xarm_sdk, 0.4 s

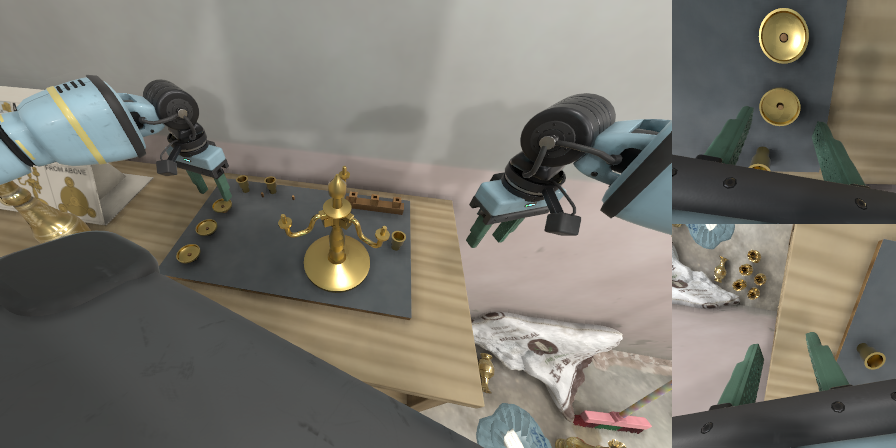R 542 -92 127, -1 0 -100, -63 78 0, 45. L 456 497 77, 0 -1 -100, -7 100 -1, 62. Base. Head 26 50. Camera 170 33 496, 58 28 -76, 43 -90 0
right.set_servo_cartesian([542.4, -92.2, 127.5, 179.7, -0.5, -141.2])
right.set_gripper_position(345)
left.set_servo_cartesian([455.5, 497.2, 76.8, -179.7, 0.0, -176.2])
left.set_gripper_position(476)
base.move(0.0, 0.0, 0.0)
head.move(25.7, 49.8)

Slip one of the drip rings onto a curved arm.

right.set_servo_cartesian([542.4, -92.1, 127.4, 179.7, -0.5, -141.1])
left.set_servo_cartesian([454.6, 492.0, 49.7, -179.7, 0.0, -176.3])
base.move(0.2, -0.1, 0.0)
